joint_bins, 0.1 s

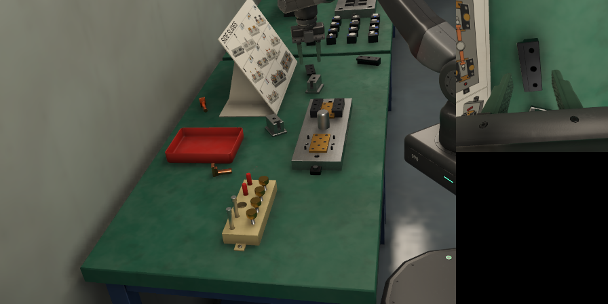R joints 78 62 46 0 72 -143, 136 -684 62, 0 0 -100, -91 42 0, 50. Torso joints 472. Base. Camera 1015 976 830, -26 -82 -51, -91 38 -15

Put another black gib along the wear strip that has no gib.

128 129 128 128 127 128 115 128 128 128 128
